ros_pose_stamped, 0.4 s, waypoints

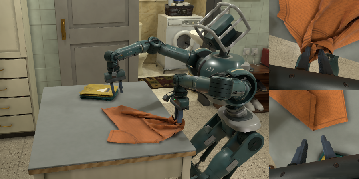R 573 -129 95, -15 -2 -99, 98 13 -15, 34. L 307 150 39, 0 -1 -100, 13 -99 1, 21. Base. Camera 780 1412 709, -18 -92 -36, -98 19 1
right_pose: {position: {x: 0.5729, y: -0.1288, z: 0.0949}, orientation: {x: -0.657, y: -0.750, z: 0.055, w: 0.050}}
right_gripper: {position: 0.0338}
left_pose: {position: {x: 0.3073, y: 0.1501, z: 0.0392}, orientation: {x: 0.998, y: 0.066, z: -0.002, w: 0.004}}
left_gripper: {position: 0.0209}
base: {forward: 0.0000, left: 0.0000, turn_left: 0.000}

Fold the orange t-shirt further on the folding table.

right_pose: {position: {x: 0.5725, y: -0.1288, z: 0.0940}, orientation: {x: -0.657, y: -0.750, z: 0.055, w: 0.050}}
left_pose: {position: {x: 0.3083, y: 0.1500, z: 0.0411}, orientation: {x: 0.998, y: 0.067, z: 0.000, w: 0.005}}
left_gripper: {position: 0.0262}
base: {forward: -0.0003, left: 0.0007, turn_left: 0.000}
